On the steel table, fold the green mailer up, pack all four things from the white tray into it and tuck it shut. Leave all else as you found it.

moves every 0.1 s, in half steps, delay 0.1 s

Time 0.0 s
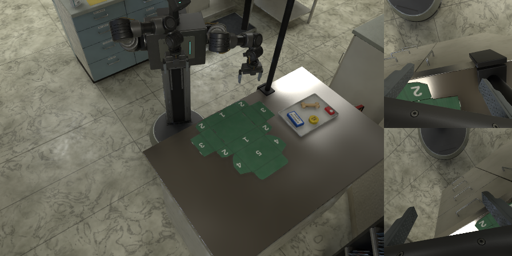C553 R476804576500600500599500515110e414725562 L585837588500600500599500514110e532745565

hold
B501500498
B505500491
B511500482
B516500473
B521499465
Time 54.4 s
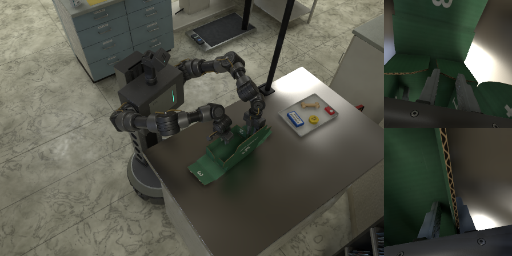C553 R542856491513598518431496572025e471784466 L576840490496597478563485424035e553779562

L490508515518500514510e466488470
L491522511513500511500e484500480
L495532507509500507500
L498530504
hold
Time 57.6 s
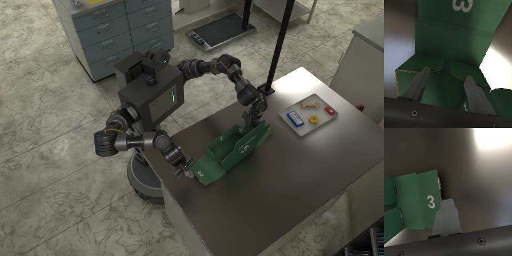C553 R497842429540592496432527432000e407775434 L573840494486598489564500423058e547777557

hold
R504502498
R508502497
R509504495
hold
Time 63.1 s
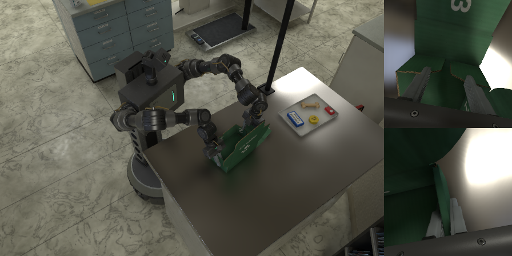C553 R534852451534585461424500434008e456771461 L573840494486598489564500423058e547777557

R501538494
R501540494496506504507
R499542492493508507500
hold
R501536492488508503500
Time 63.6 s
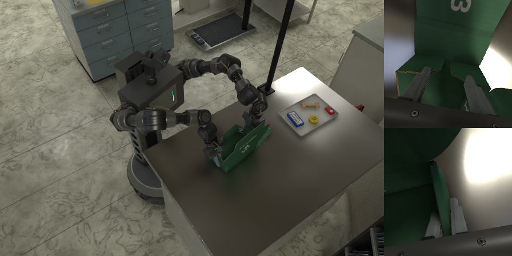C553 R534853451532587462424500435010e457772461 L573840494487598489564500423057e547777557

hold
hold
hold
hold
hold
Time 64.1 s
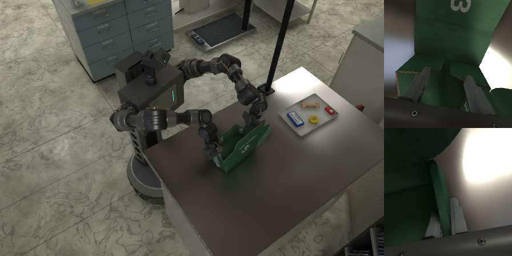C553 R534854451531587462424499435010e458772462 L573840494487598488564500423057e547777557

hold
hold
R503532492
hold
hold
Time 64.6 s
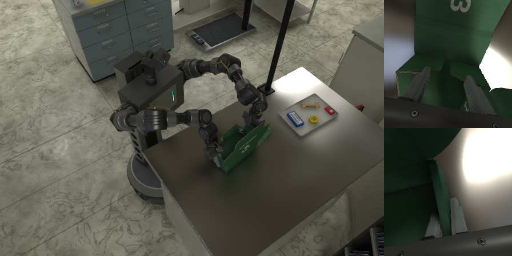C553 R534854451531587462424499435010e458772462 L573840494487598488564499423057e547777557

hold
hold
hold
hold
hold
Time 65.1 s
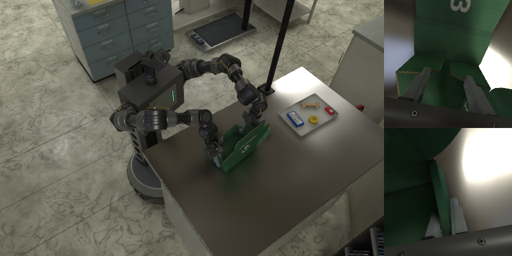C553 R534854451531587462424499435010e458772462 L573840494487598488564499423057e547777557

R503534492
R503536492
R503538492
R503540492
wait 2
R503540490488508499490
hold
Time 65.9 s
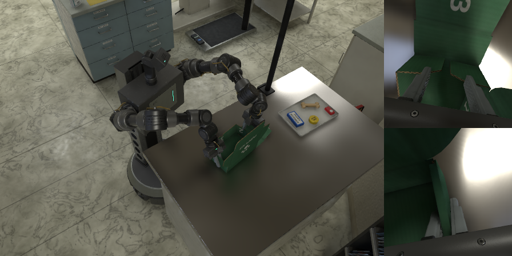C553 R534854451531587462424499435010e458772462 L573840494487598488564499423057e547777557

hold
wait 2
R503542490490506499508
R503542492492504497500
R505542491491502495500
R505540489491502493500
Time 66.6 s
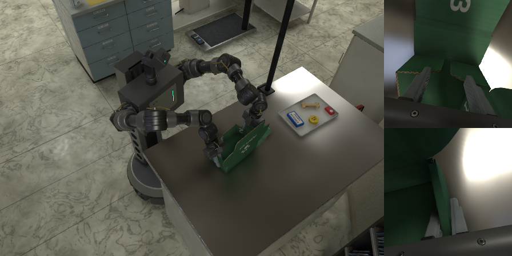C553 R534854452530588463424499435010e458772461 L573840494487598488564499423057e547777557

R505540489
R505542489
R505544489
hold
R507544489
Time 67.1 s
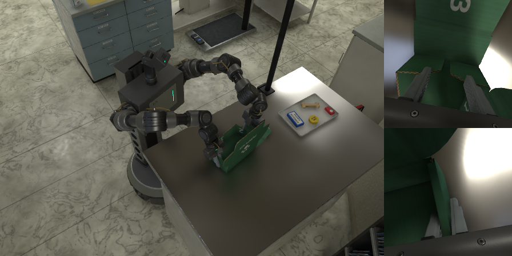C553 R534854452530589465423500436010e457773461 L573840494487598488564499423056e547777557

hold
hold
hold
R507538487485502494510
R505532487481504496500
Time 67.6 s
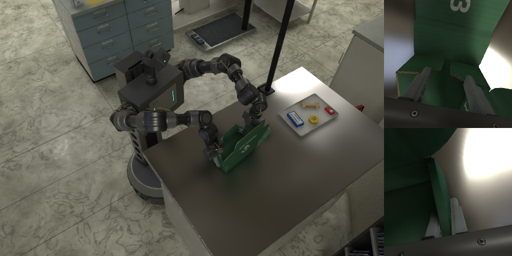C553 R533855452530589465423500436010e457773461 L573840494487598488564499423056e547777557

R505526487482506498500 L502530498
R505520487480508498500 L502532498
R507520489480508498500
R509524491480508500500
R509526493482510502500
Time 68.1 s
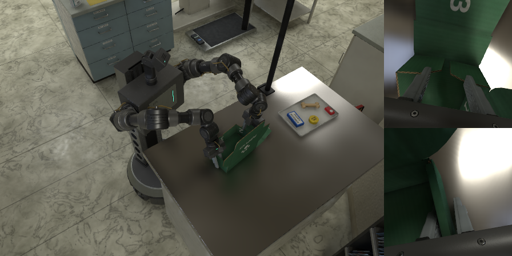C553 R533854451526588460422494437021e460772464 L573840494487598488564499423056e547777557

R509526493482512502500
R509530493
R509534491484510498500
R509536491
R507538491
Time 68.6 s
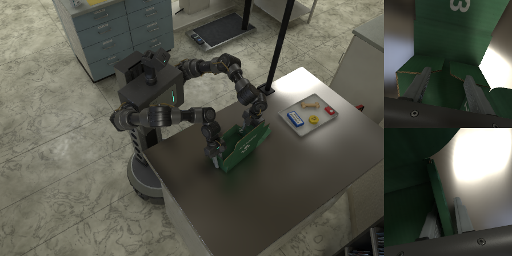C553 R533854451522587456421490439021e462773467 L573840494487598488563499423056e548777557

hold
hold
R509528493489506495500
R511518495491504493500
R511508495491502491500
R513500494493500489500
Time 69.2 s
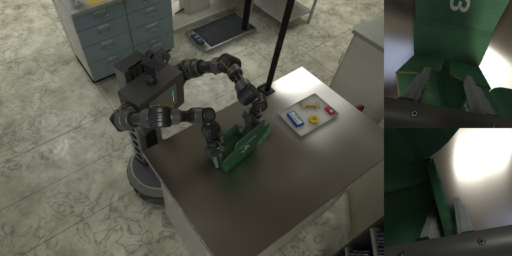C553 R533854451523588458421491439020e462773466 L573840494487598488563499423056e547777557

R514496496497498488500
R512494497499496488500
R510492497501496490500
R508490497503496490500
R506492499e483490494
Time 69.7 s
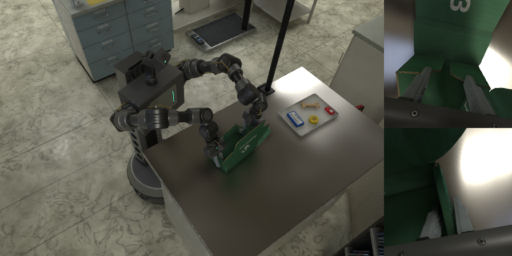C553 R534852451531586459423497437020e458771464 L573840494487598488564499423056e547777558

R504498500502498498500
hold
R504504498500500500497
hold
hold
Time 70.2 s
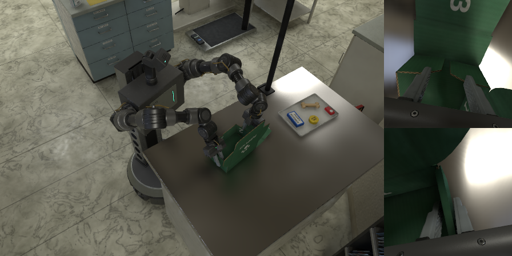C553 R535851451534585460424500436020e456770463 L573840494487598488564499423056e547777558

R504504498500500500497
hold
R504504498500500502497
hold
hold
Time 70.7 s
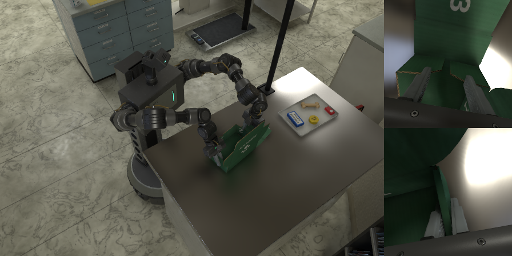C553 R534851451534585460423500436011e456770463 L573840494487598488564499423056e547777558

hold
R504512500
R504520498
R504526500
R504526498
R504528498
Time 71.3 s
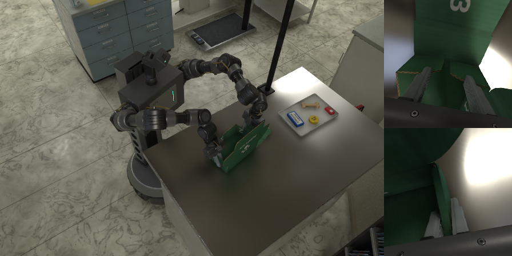C553 R534853451534585460423500436012e457771462 L573840494487598488564499423056e547777558

R504532498
R504536496496502500500
R505538495
hold
hold
